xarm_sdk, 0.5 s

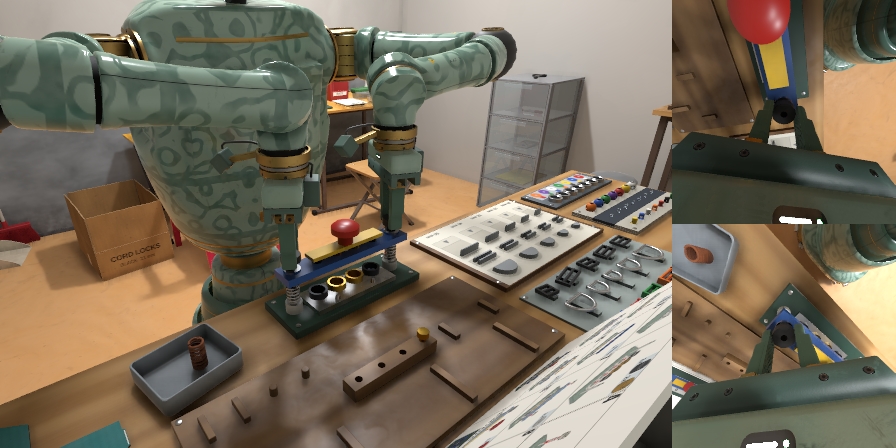R 406 -115 910, -1 -1 -100, -80 60 1, 28. L 411 80 910, 0 0 -100, -91 42 0, 28. Base. Camera 857 -382 1199, -71 55 -43, 62 78 -2
right.set_servo_cartesian([406.0, -115.4, 910.1, 179.6, -0.7, -127.1])
right.set_gripper_position(217)
left.set_servo_cartesian([410.8, 80.1, 909.8, -179.9, -0.1, -114.6])
left.set_gripper_position(216)
base.move(0.0, 0.0, 0.0)

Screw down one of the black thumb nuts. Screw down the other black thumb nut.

right.set_servo_cartesian([406.7, -114.1, 910.7, 180.2, -0.4, -188.7])
right.set_gripper_position(0)
left.set_servo_cartesian([411.2, 81.4, 909.2, -180.0, 0.0, -178.2])
left.set_gripper_position(0)
base.move(0.1, 0.1, 0.0)
